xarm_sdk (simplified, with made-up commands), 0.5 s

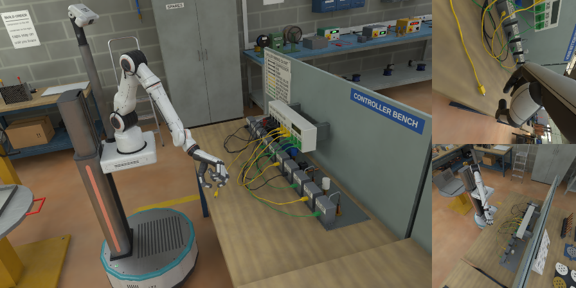R 439 -441 70, -13 -61 -78, 98 -20 0, 9, tips 25 45 154, 25 88 157, 9 61 105, -14 57 94, -30 56 84. Base. Camera 284 -1569 912, 14 87 -47, 97 -22 -11
arm.set_servo_cartesian([439.3, -441.4, 70.4, -179.9, 38.7, 78.6])
arm.set_gripper_position(53)
arm.move_thumb(24.7, 45.0, 154.4)
arm.move_index(25.2, 88.4, 156.9)
arm.move_middle(9.2, 61.2, 105.2)
arm.move_ring(-14.5, 57.2, 94.1)
arm.move_little(-30.2, 55.8, 84.2)
base.move(0.0, 0.0, 0.0)

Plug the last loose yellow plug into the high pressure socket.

arm.set_servo_cartesian([444.0, -419.7, 37.5, -180.5, 50.1, 67.6])
arm.set_gripper_position(50)
arm.move_thumb(24.6, 44.8, 154.1)
arm.move_index(25.1, 88.2, 156.0)
arm.move_middle(9.2, 61.0, 104.8)
arm.move_ring(-14.6, 57.2, 94.1)
arm.move_little(-29.8, 55.9, 84.3)
base.move(0.2, 0.0, 0.0)
